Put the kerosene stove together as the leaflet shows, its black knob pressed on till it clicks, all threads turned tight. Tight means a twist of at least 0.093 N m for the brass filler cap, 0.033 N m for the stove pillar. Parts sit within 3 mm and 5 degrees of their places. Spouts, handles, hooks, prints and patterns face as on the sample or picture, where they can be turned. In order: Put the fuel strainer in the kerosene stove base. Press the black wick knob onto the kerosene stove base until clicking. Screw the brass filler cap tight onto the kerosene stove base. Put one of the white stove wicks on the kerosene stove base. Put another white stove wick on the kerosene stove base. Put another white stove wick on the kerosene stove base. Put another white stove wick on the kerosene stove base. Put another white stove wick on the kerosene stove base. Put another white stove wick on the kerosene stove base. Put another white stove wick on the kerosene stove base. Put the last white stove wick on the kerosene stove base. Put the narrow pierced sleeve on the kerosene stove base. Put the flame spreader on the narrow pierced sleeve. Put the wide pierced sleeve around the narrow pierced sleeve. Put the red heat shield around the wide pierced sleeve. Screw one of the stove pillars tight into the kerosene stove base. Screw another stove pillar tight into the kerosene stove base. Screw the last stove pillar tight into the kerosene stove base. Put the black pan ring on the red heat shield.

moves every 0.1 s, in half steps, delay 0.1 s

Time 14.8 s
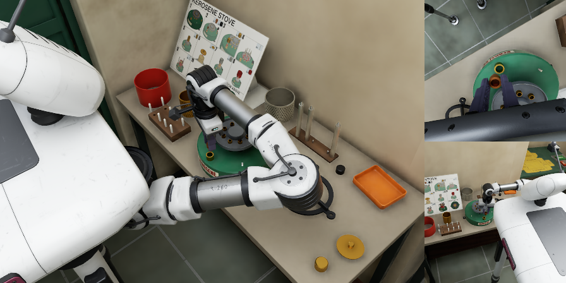C547 R481712443499600500463500593021e528657366

R497512503
R500504500
hold
hold
R501510501
R503518503
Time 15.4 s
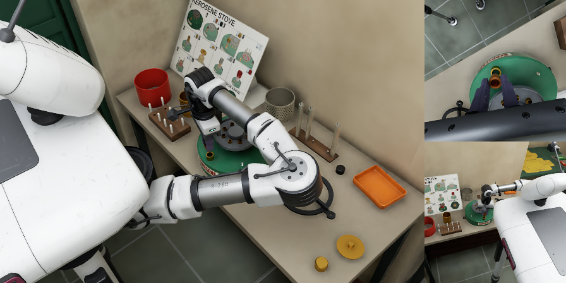C547 R480714444499600500463499593021e529658366

R501522501
R501524501
R500520500
R500516500
R500514500
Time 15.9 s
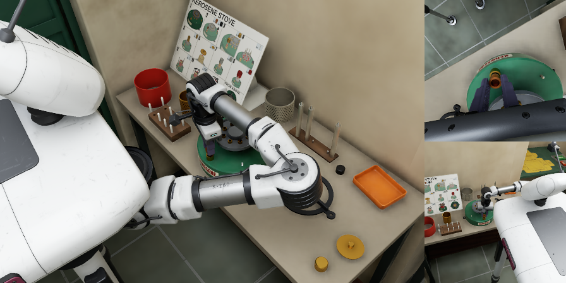C547 R481720444499600500463499593021e529661367

R500514500
R500512500
R500510500500500500514
R500506500
hold
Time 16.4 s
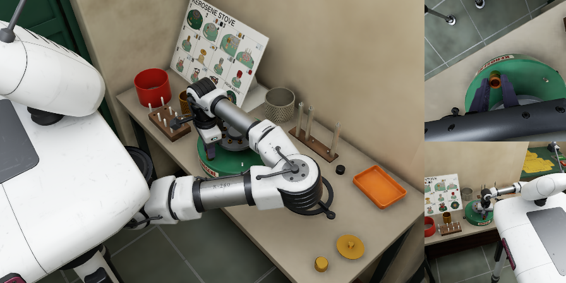C547 R481723444499600500463499593021e529662367

hold
hold
hold
R500488500
R503474500
R513460498500504500500
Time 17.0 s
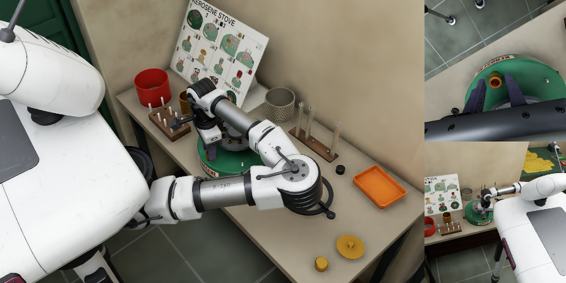C547 R481721444499600500463499593035e529661367

R530452498500508500503
R558460495500514500500
R581474494500520500500
R595482491500524500500
R599482492500526500500
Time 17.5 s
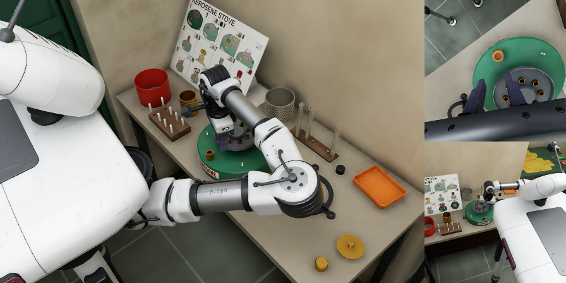C547 R495712443499600501475499597038e527658357

R602484492499526499500
R602484492499526499500
R602484492500526497500
R602484492501526499500
R602484492500526500500
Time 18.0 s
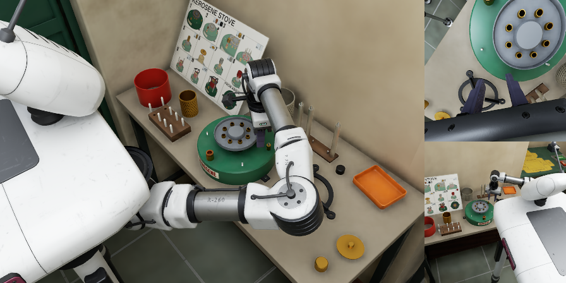C547 R523707441500600500499500600038e526658350

R602484492499526499500
R602484492499526499500
R602484492501526499500
R603484494501526499500
R603484494499526499500
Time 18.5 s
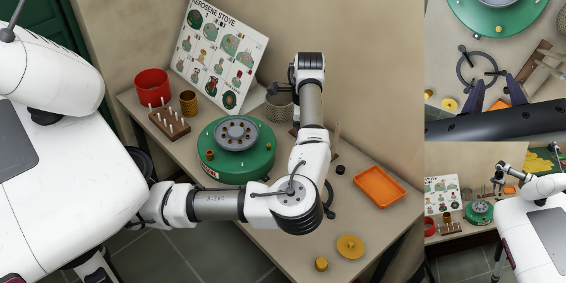C547 R553702439499600501526499597038e526657353

R600486494499526499500
R595488494500526497500
R578492494500520497500
R558498497500514497500
R534510499500508500500
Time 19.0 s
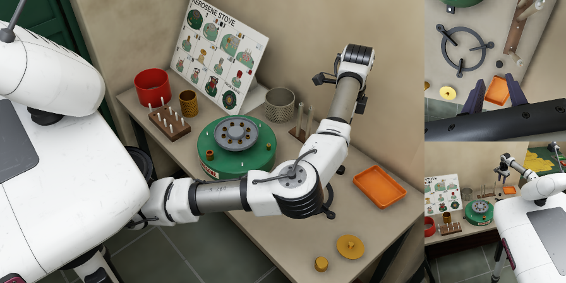C547 R575700437500600501544500590038e528657362

R514520500500504500500
R504514501
R501504501
hold
hold
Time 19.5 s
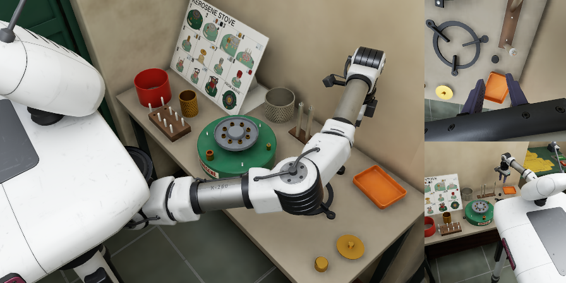C547 R578702437500600501547500588038e528658363

R500510500
R500524500
R500544500
R500558500
R501566499
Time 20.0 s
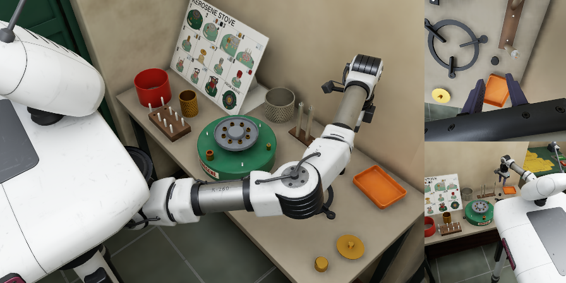C547 R578711437500600501547500588038e529662361

R501568499
R500568500
R500566500
R500566500
R500566500
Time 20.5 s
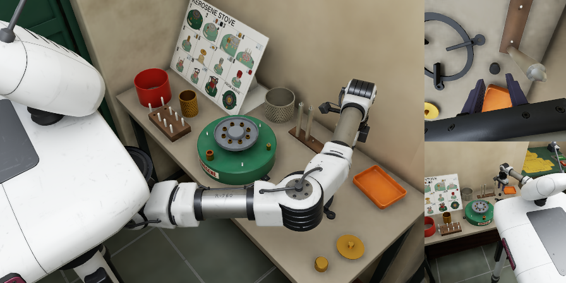C547 R579731437500600500547500588038e530671360

R500558500
R500550500
R500538500
R500528500
R500514500
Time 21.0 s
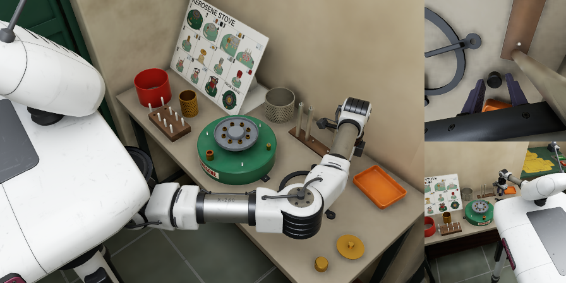C547 R579742437500600500547500588038e530677360

hold
hold
R500500500500500500478
hold
hold
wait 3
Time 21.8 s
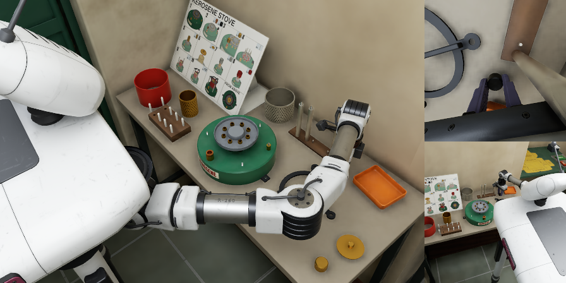C547 R579742437500600500547500588025e530678360

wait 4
R500486500
R500470500
R500444500
R500420500
R499404499
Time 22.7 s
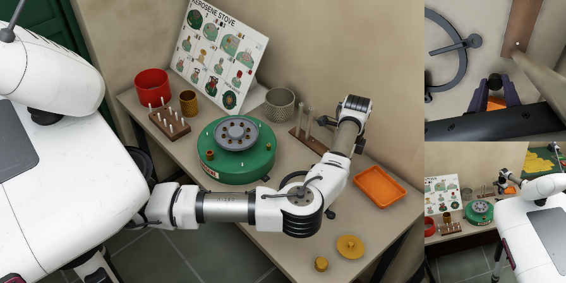C547 R579731437500600501547500588025e530672360

R497396500
R490400502
R480412506
R458440509
R434470517
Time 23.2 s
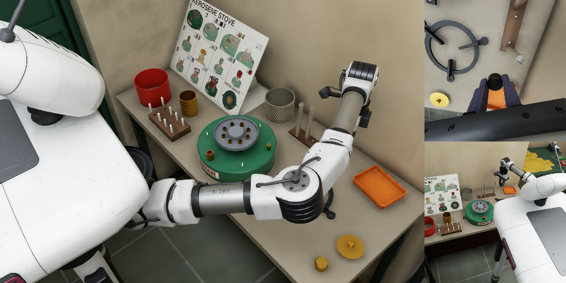C547 R575708438500600501547499588025e528660360

R414494523
R401504524
R396508525
R394510526
R396510527
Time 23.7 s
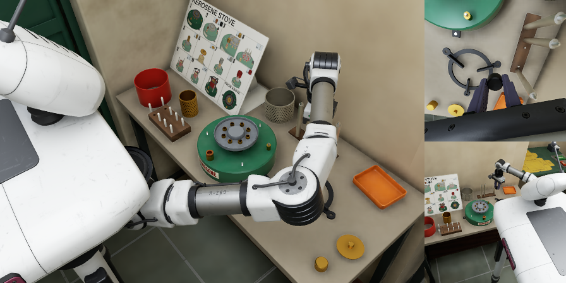C547 R550707444500600500547500588025e527657356

R399510527
R411510523
R428510517
R456516511
R479520505
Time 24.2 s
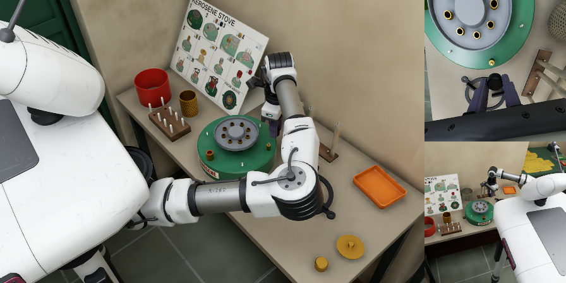C547 R526711450500600500547500588025e527656359

R493516502
hold
hold
hold
R503512500
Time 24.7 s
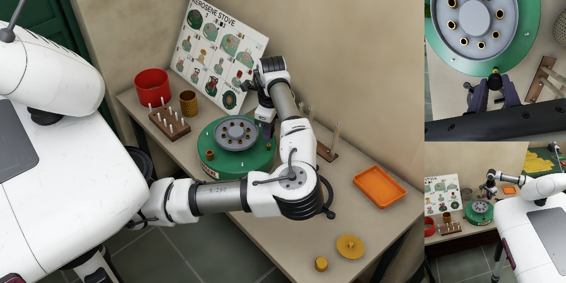C547 R525713450499600500547500588025e527657359

R503524500
R500530500
R500530500
R500524500501500499500
R500518500
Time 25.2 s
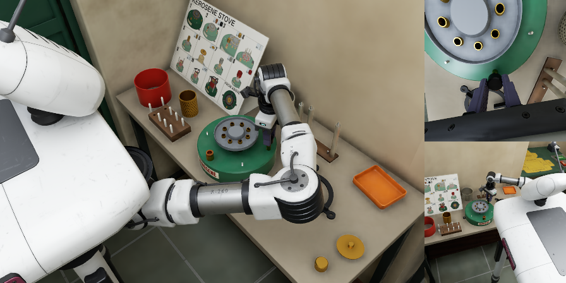C547 R525720450500600501547500588025e528660359

R500516500
R500516500
R500516500
R500516500
R500524500
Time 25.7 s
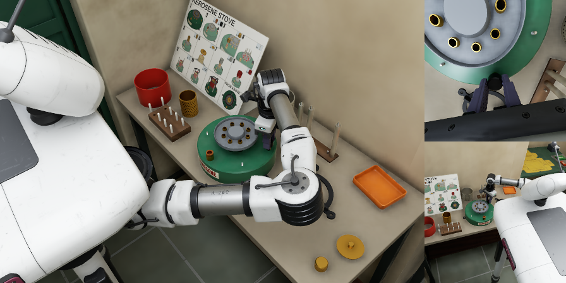C547 R525722450501600501547499588025e528662359

R500530500
R500536500
R501542499
hold
hold
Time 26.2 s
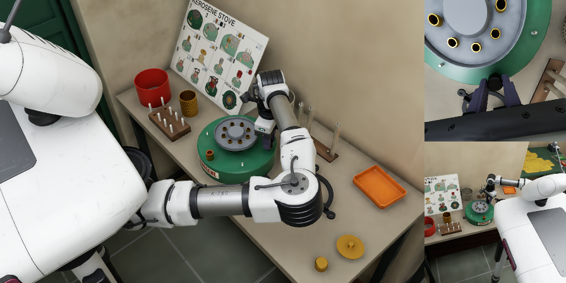C547 R525723450501600502547498588025e528662359

R500540500
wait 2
R501530499
R500522500
R500512500
R500506500499500501512
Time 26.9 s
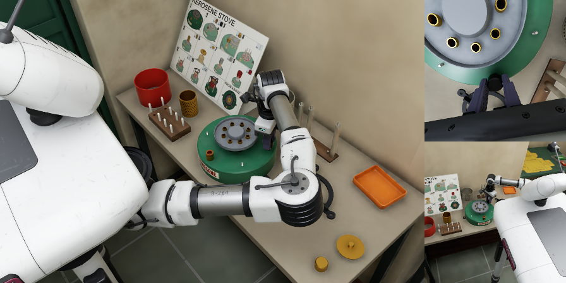C547 R525723450501600501547499588025e528662359

R500504500
hold
hold
R500502500
hold
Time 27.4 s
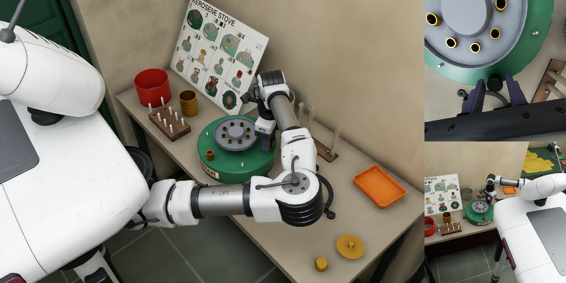C547 R525723450500600501547499588037e528662359

hold
hold
R500488500
R501472499
R503460491500498500500
R507458479500494500504
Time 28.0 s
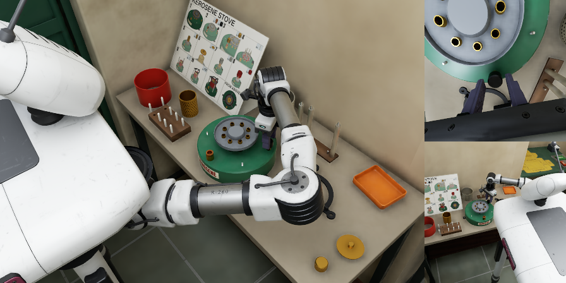C547 R526718449500600501546499589037e528659358

R513476454500488500500
R520496430500480500500
R524510409500474500500
R528514399500472500500
R528516396499470501500
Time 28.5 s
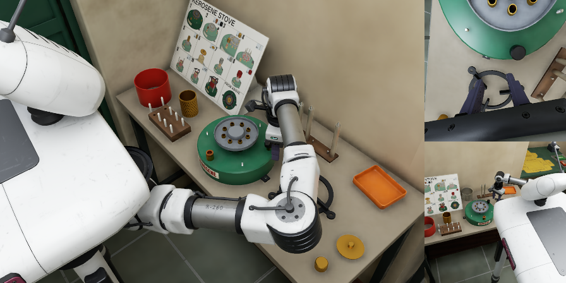C547 R532717427500600501526499597041e522661338

R528518396499470501500
R529520395499470499500
R529518395499470499500
R526518395499470501500
R529518395499470501500
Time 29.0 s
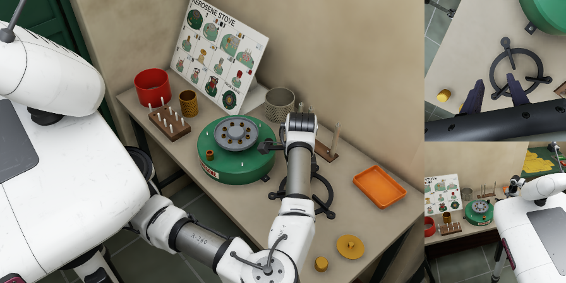C547 R539721401500600501500499600041e508668315

R529518395500470500500
R529518395499470499500
R529518395499470499500
R528518399500470500500e445522459
R524518412499474501500e456520468
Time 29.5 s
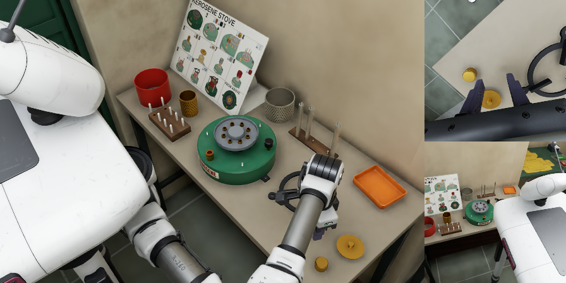C547 R547726372500600501473499596041e492674300

R517518430497480500500e467518477
R512520459499488499500e481516488
R505524483e493514496
R501518496e499510496
Re501500501
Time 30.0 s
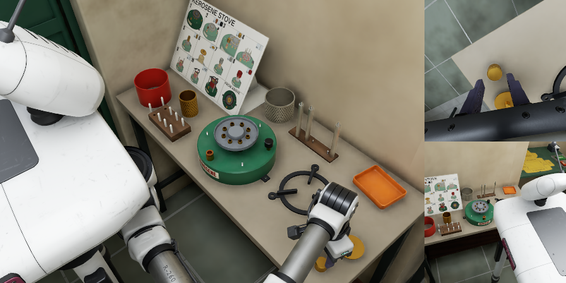C547 R550731362500600500463500593041e487678296

hold
R500502500
hold
hold
R499508499
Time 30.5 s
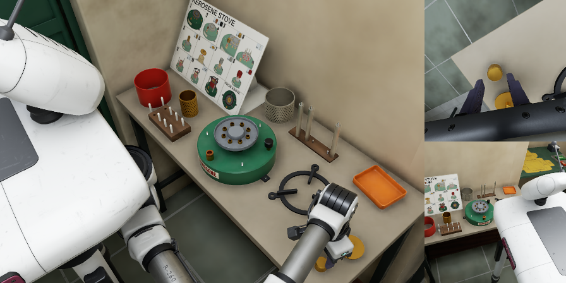C547 R550731362500600500463500593041e487678296

R499520499
R500532500500498500500
R500538500
R500534500
R500524500
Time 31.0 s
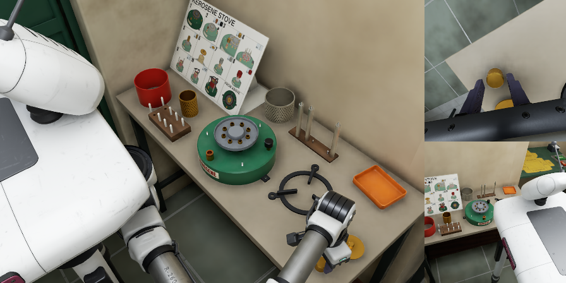C547 R550740362500600500463500593041e487682296

R500512500
R500504500
hold
R500500500500500500481
hold
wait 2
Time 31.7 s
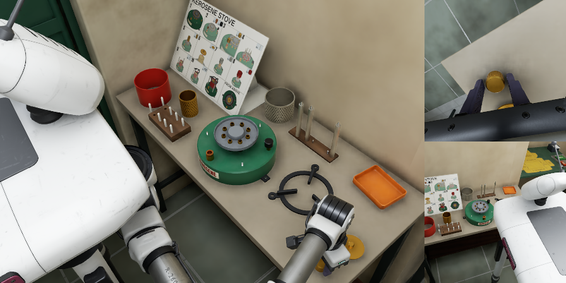C547 R550741362500600500463500593031e487683296

hold
hold
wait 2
R500486500
R497472503500498500500
R488462516500492500500
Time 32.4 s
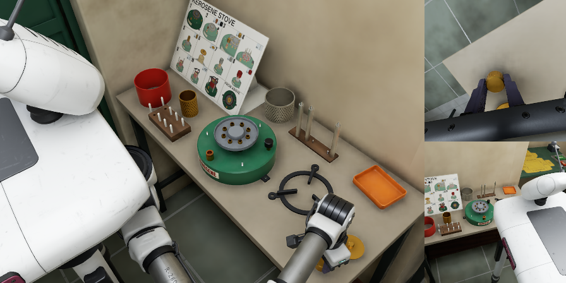C547 R550738362500600500462500593031e487681296

R474458530500484500500
R460464547500474500500
R450476560501468501500
R445482566500464503500
R443482568499464501500
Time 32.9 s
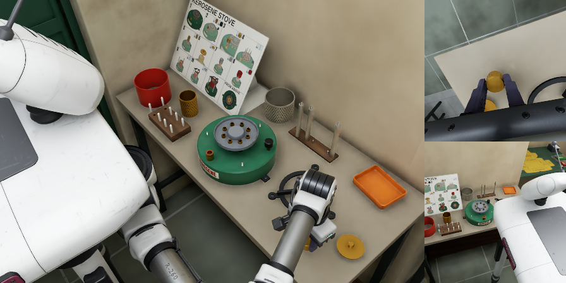C547 R537729377500600500438500578031e490677298

R446482567500464500500
R446482567501464501500
R443482568501462501500
R443480568500462500500
R445482566500464500500
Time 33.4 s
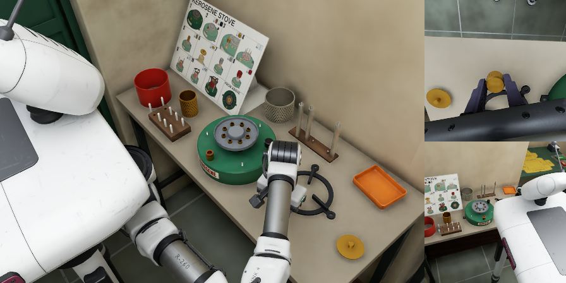C547 R523725394500600500416500555031e500673306

R445482566501464501500
R445482569501464501500
R445480569500464500500
R445482566500464500500
R445482566501464501500
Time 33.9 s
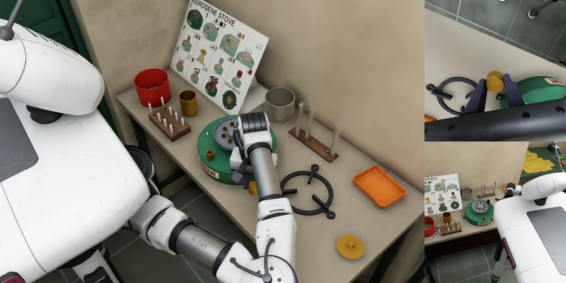C547 R506719414500600500402500520031e514669322

R445482569501464501500
R443482568500462500500
R443480568500462500500
R445480566501464501500
R446482567501464501500
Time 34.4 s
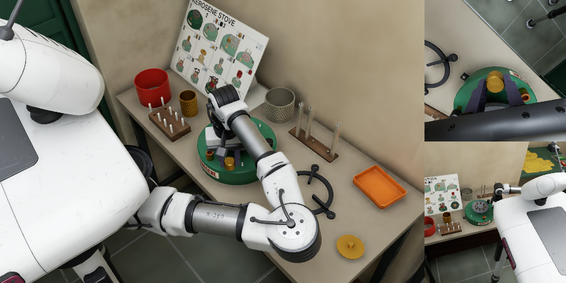C547 R491714432500600500401500485031e526665346

R446482565501466501500
R453486557500470500500
R463492545500476500500
R476506527500484500500
R490514513
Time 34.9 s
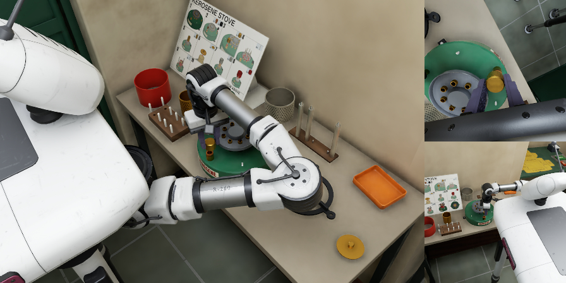C547 R481713444500600500407500464031e530662368

R499512504501498501500
hold
hold
hold
R499512499
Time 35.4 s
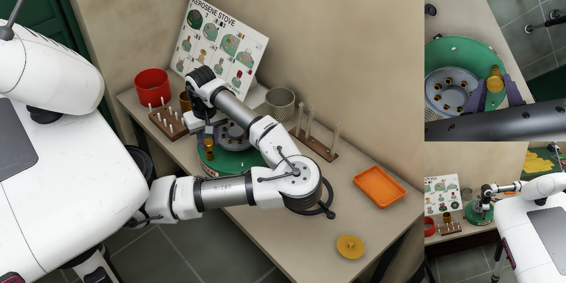C547 R481714444499600500407499463031e530663368

R499524499500500497500
R500526500
R500522500500500500500
R500520500
R500520500
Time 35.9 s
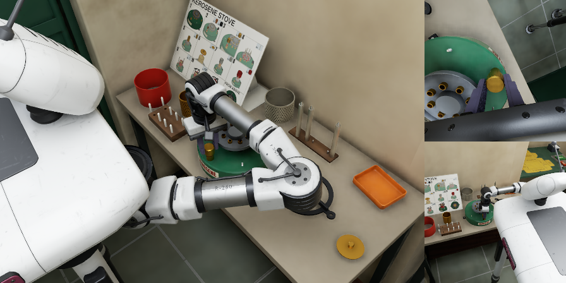C547 R481720444500600500407500463031e530666368

R500518500
R500514500500504500500
R501508499500528500500
R500506500500554500500
R500506500500582500500
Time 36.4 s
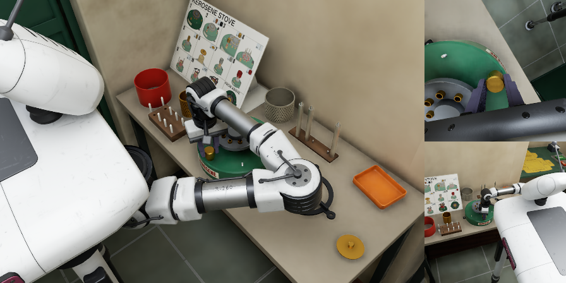C547 R481722444500600500401500483031e530666368

R500506500500600500500
R500506500500608500500
R500506500500610500500
R501506499500610500500e489464497
R501506499500610500500
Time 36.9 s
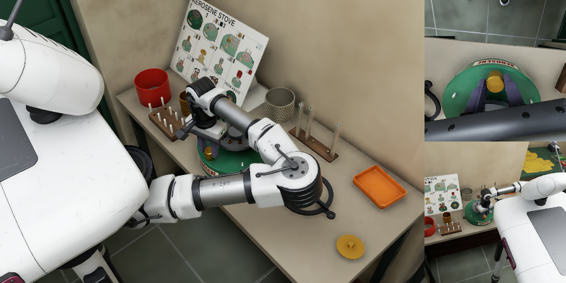C547 R481722444500600500438500579031e529658367

R501506499500610500500
R501506499500610500500
R501506499500610500500
R501506499499610499500e500496500
R501506499499610499500e501504501
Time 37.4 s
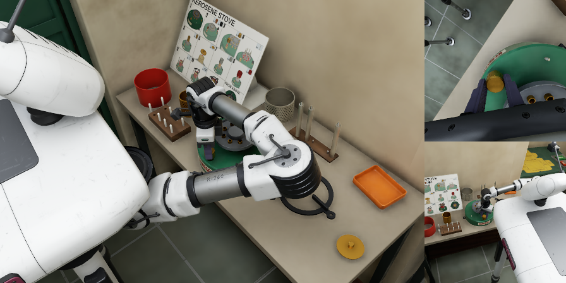C547 R481723444500600500535500594031e527651367

R501506499500610500500e499496499
R501506499500610500500e501504499
R501506499499610499500e501502501
R501506499499610499500e499494501
R501506499500610500500e501506501
